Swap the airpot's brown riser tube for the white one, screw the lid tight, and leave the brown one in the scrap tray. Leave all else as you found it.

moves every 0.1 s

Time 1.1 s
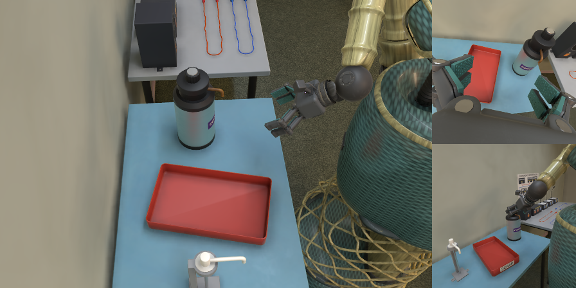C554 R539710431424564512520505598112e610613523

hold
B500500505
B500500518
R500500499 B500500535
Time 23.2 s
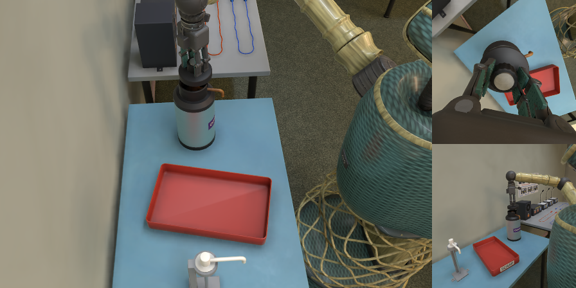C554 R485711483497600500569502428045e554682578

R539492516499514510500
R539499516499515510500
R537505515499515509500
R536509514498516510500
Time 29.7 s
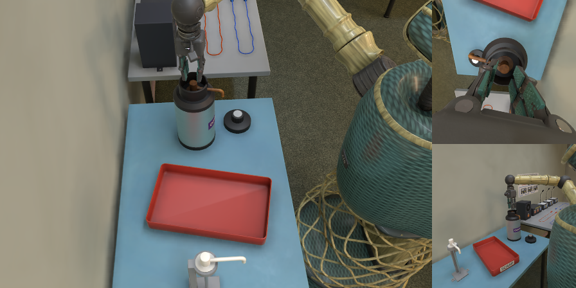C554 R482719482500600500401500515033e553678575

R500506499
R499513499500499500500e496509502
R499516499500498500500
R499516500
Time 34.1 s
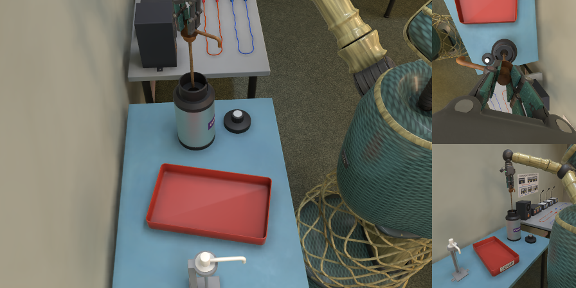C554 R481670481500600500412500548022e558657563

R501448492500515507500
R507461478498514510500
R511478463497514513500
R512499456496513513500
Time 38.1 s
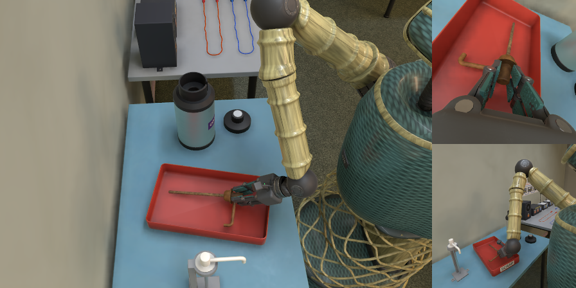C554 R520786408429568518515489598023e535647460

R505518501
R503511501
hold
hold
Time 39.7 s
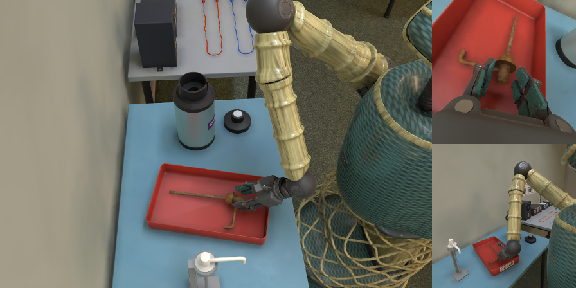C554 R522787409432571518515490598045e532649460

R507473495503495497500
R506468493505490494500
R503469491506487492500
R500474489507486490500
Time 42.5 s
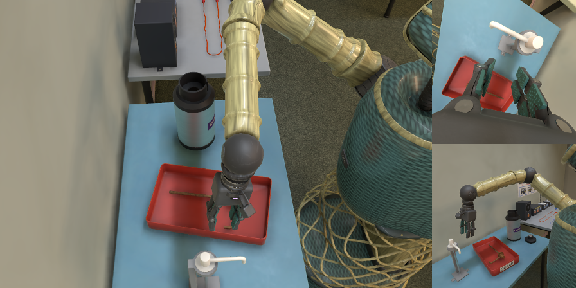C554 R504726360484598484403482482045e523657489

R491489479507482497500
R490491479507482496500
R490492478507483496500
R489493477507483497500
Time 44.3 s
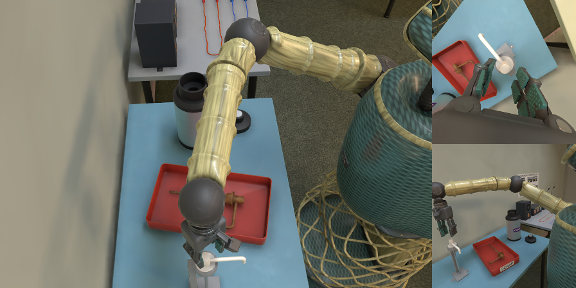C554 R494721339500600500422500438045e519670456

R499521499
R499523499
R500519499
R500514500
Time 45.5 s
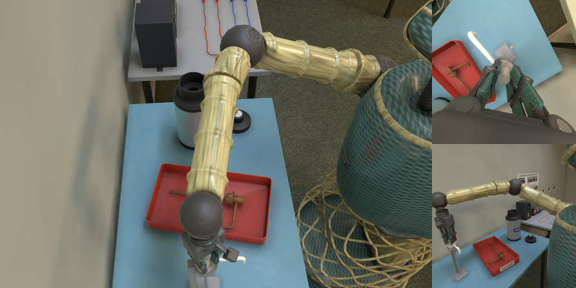C554 R494733338500600500422500438022e517675456

hold
hold
R500500500
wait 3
R500492500
R500481500
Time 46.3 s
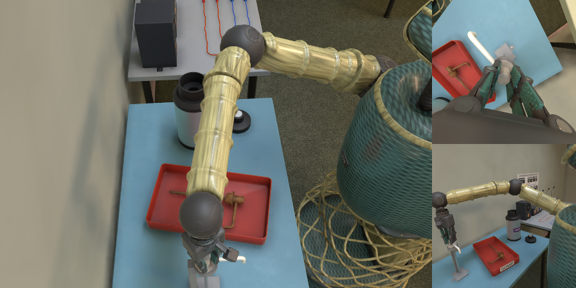C554 R493732338500600500422500438022e517674456

R500466500
R500454500
R500448500500501500500
R500446500500502500500
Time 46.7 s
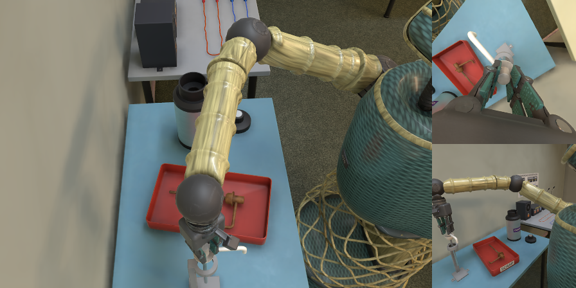C554 R493714339500600500422500438022e521667455

R500445499
R500446499501501500500
R500446499500502500500
R500446500500502501500
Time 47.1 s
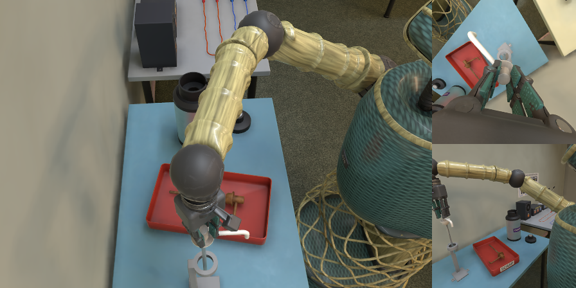C554 R493690338500600500420500440022e528659450

R500446503499502502500
R499449507498502503500
R497459522494502506500
R496472538491501509500e501478557
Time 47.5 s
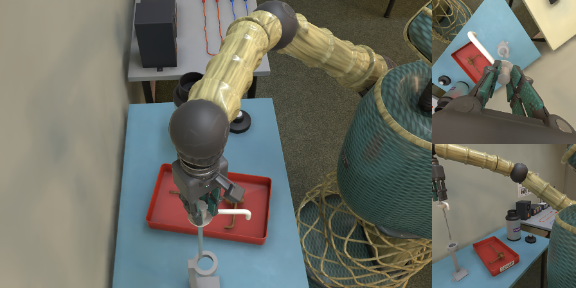C554 R493669342495600496419494442022e533651452

R495484551490501510500
R495493554491502510500
R494498552492502510500
R495498553493501510500
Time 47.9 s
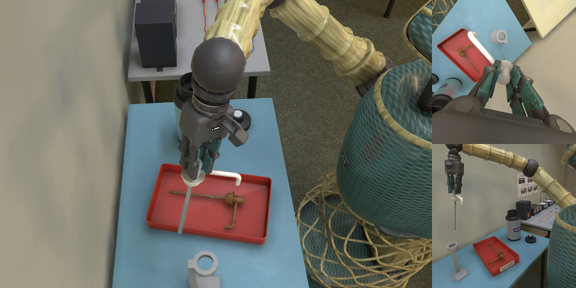C554 R491665364479596483420473447022e533646485

R496497554496501507500
R496497554500502504500
R495498553
R496498553502502500500
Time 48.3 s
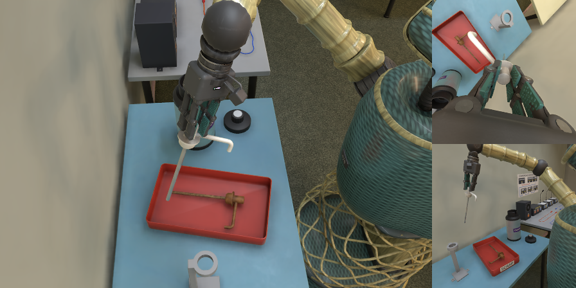C554 R489664388471593480422464449022e535646510

R496497554503503500500
R496497554503502500500
R496498553503502500500
R495498554503502500500
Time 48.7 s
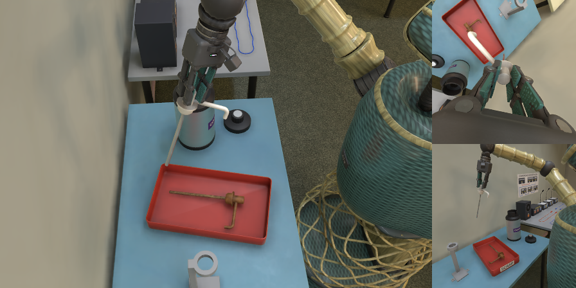C554 R487664411470594484420466451022e540649528

R495498554503502501500
R496497554504502501500
R496497554504503500500
R496497554504503498500
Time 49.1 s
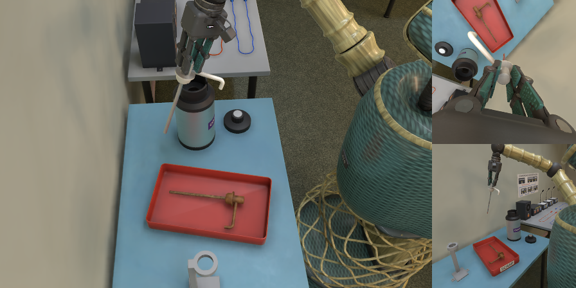C554 R485663435468594489419467452022e546652544

R496498554505502493500
R496498553506502489500e511503518
R496498552505502486500e520491513
R497497553505502485500e528481510
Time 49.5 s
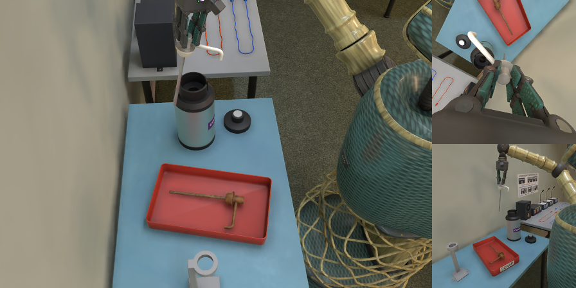C554 R482663458482598496414482452022e552653553

R498496552503501486500e530478506
R497497548503501488500e523485505
R498498536502501492500e512496506
R498498522e505501506
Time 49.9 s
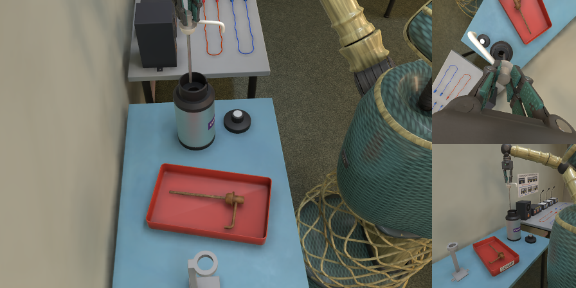C554 R481662478499600499412499453022e561647557

R499499510501500499500
R500499503
hold
hold
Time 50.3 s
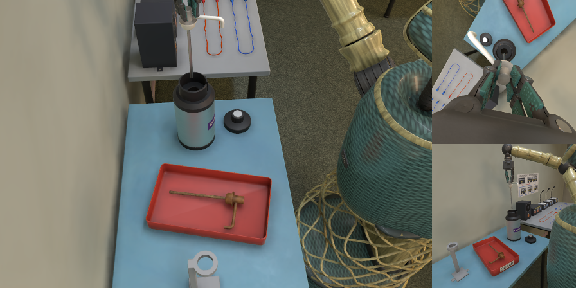C554 R481662482500600500412500453022e562648558

hold
R500507499
R500516499
R500530500
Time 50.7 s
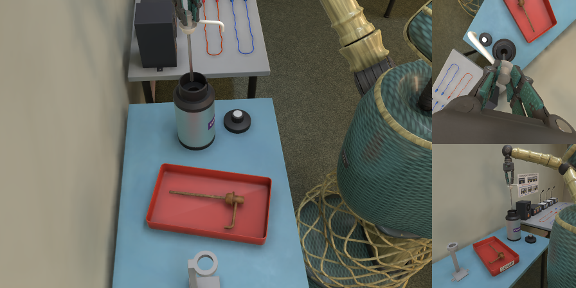C554 R481667481500600500412500453022e562649559

R500542500
R500549500
R501551499
R501551500
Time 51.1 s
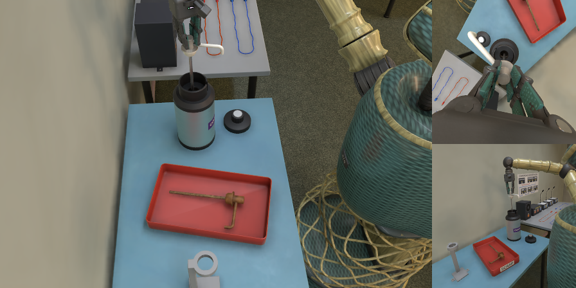C554 R481688481500600501412500453022e561656565

R501551500
R501551500
R501550499
R501546500
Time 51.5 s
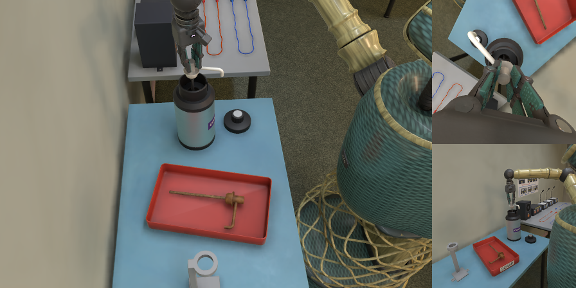C554 R481711481500600501412500453022e559664570

R501540500
R501528500
R500517499
R500512499
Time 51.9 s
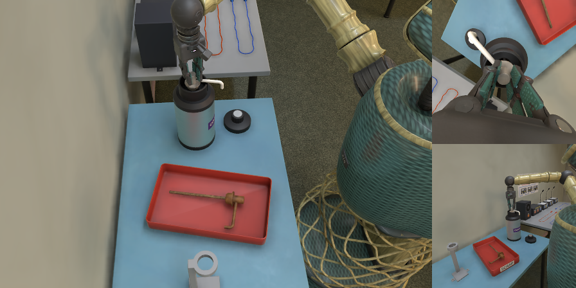C554 R481722481500600500412500453022e558668573

R501512499
R501512500
R500512500
R500512499
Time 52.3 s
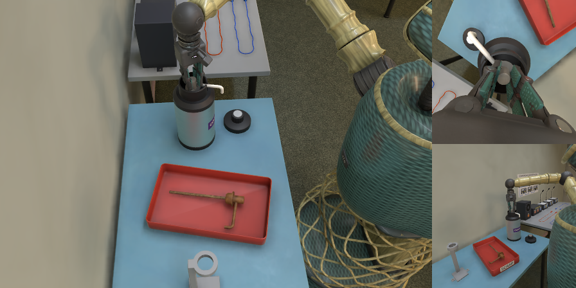C554 R481727481500600500412500453022e557670573

R500512499
R500514500500499500500
R500516500
R500515500
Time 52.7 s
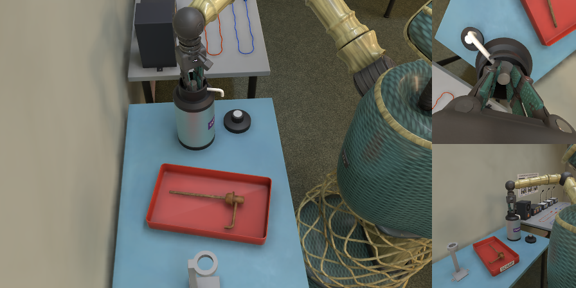C554 R481731481500600500412500453022e556672574

R500515500
R500516500
R500517500
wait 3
R500509500
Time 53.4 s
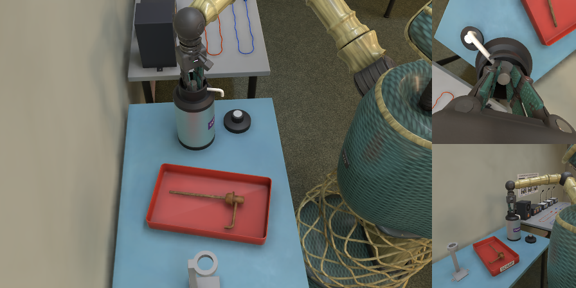C554 R481731481499600501412499453022e556672574

R500503500
R500500500
R500500499499500499511
hold
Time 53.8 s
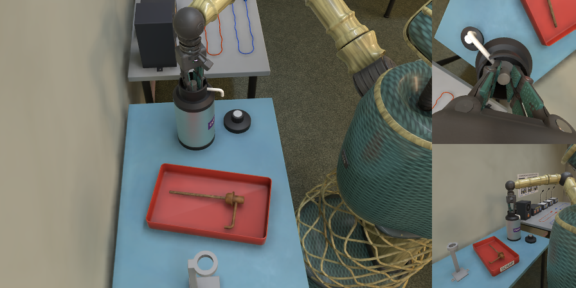C554 R481731481499600500412499453027e557672574

R500499500
hold
hold
hold
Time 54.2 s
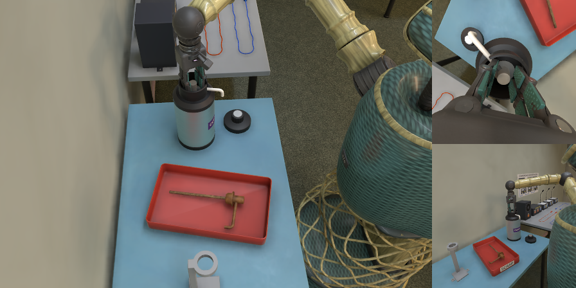C554 R481730481500600500412500453033e557672574

R501493499
R501483500
R505469501501498502500
R512462504501494504540
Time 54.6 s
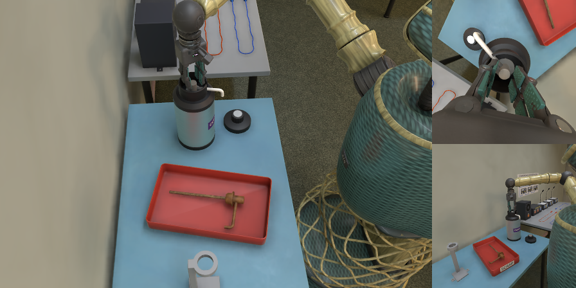C554 R482723482499600500412499452033e558669574

R525468509501490508540
R537481515501488511540
R542494519502487512529e538519535
R543503519503487511500
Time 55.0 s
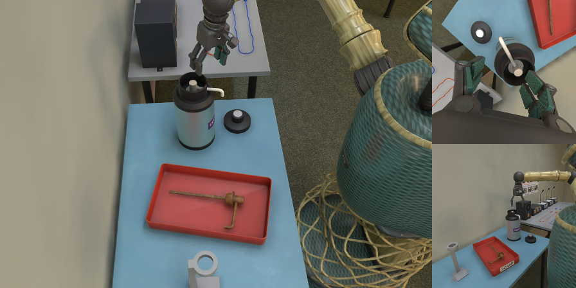C554 R496714488483599501423487438086e572672585

R542512517504487510500
R541519516505487509500
R536530515506487506500
R529541512506486501500
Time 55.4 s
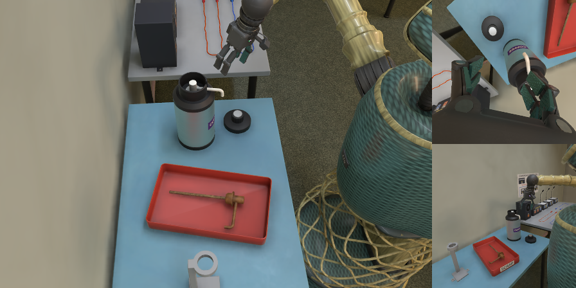C554 R513723495469595503439482423086e586684598

R519548507505486498500
R511550504504487496500
R506550501503487492500
R503548500502487489500
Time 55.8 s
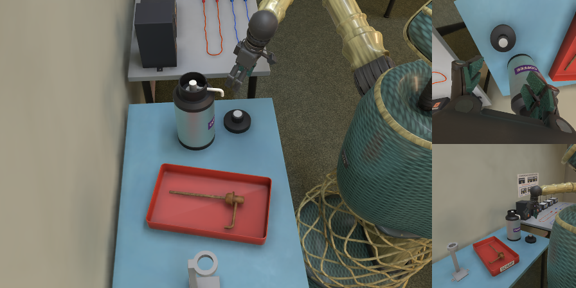C554 R519744497474597503455491411086e588694602

R501547499501487487500
R501547500500488486500e484513498
R501547500499488487500e485513498
R502544500499489489500e485511496
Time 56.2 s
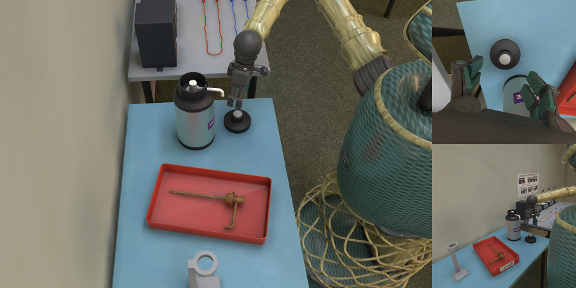C554 R519765497493600501472499404086e581699601

R502532499500493493500e488508497
R501520499500497497500
R501510499
R500503500
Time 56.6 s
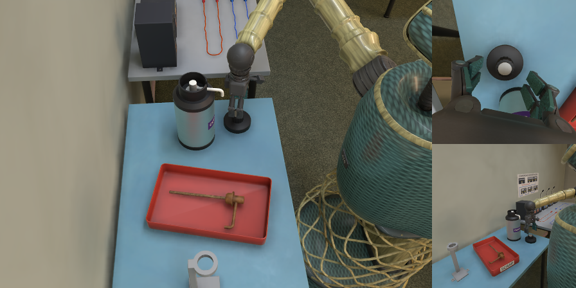C554 R519775497500600500478500402086e578702600

hold
R500500499
hold
hold
hold
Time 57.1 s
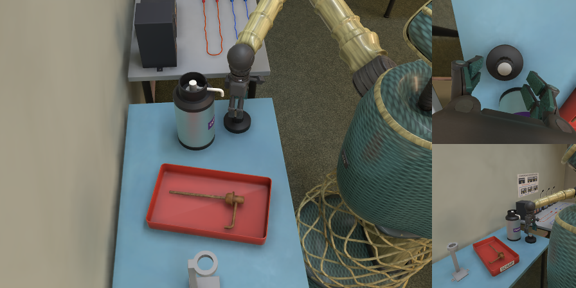C554 R519775497500600500478500402086e578702600

R500507499500500499473
R501515499
R501523498500500500500
R501526498
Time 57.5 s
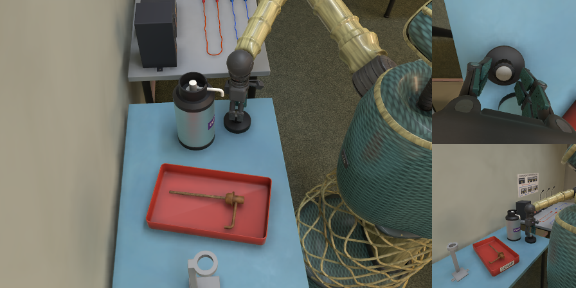C554 R519783497500600500478500402058e576703600

R501524498
R501518499
R501510499
hold
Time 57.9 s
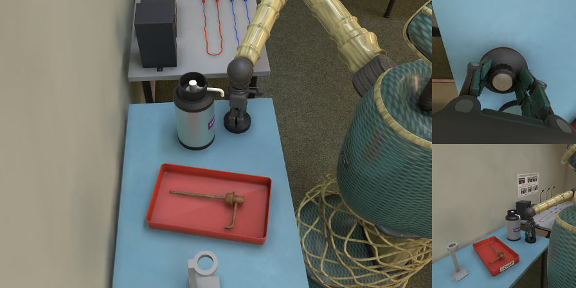C554 R520790496500600500478500402059e574705599

hold
R500499500500500500460
R500499500500500500460
R500500500500500500460
